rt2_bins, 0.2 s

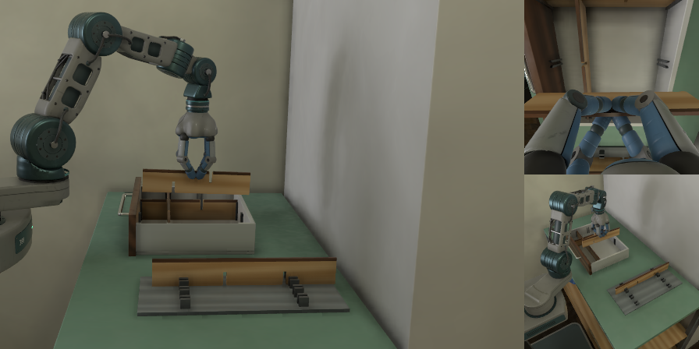R 555 276 184, -1 0 -100, 71 -71 -1, 7, tips 0 -13 155, 13 0 157, 0 13 157, -13 0 156. Base. Camera 458 -1454 534, 15 97 -20, 99 -15 4

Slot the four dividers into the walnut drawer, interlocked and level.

0 124 148 126 122 128 128 255 128 128 128 128 128 128 128 128 128 128 128 128 128 128 128
